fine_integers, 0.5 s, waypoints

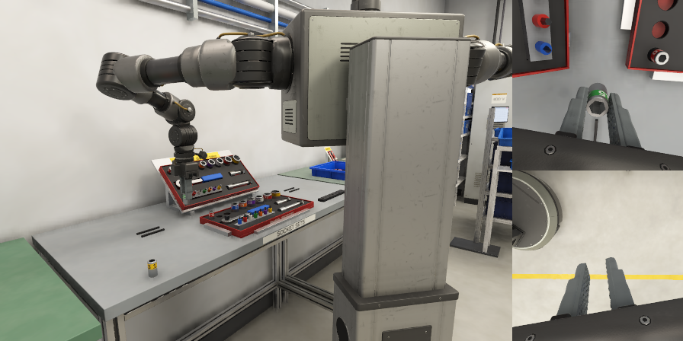R 394 -415 1063, 0 0 -100, 79 -61 0, 21. L 408 450 978, 1 1 -100, -87 -50 -1, 23. Base. Camera -654 363 1255, 97 -15 -18, -15 -99 -2
39425,-41522,106276,-28204,-13789,20,2070,40770,45037,97789,-27090,15720,-47,2342,0,0,0

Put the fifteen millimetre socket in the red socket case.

39497,-41562,106211,-28194,-13785,30,2069,41370,33323,97413,-28134,13834,0,1175,1,1,1
